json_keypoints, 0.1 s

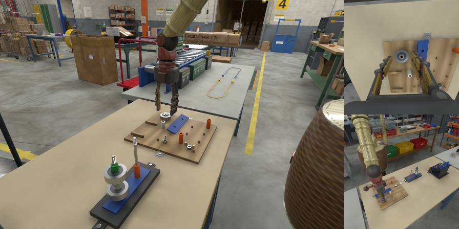R 687 109 53, 1 0 -100, -94 -34 -1, 60. Base. Camera 145 611 396, 63 -63 -45, -70 -72 3
{"arm": {"points": [685.7, 108.9, 173.4, 724.1, 123.0, 53.8, 649.1, 95.4, 53.1]}, "base": [0.0, 0.0, 0.000]}

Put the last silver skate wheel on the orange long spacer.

{"arm": {"points": [685.6, 109.2, 159.5, 723.9, 123.5, 39.8, 648.9, 96.0, 39.2]}, "base": [-0.1, 0.1, 0.000]}
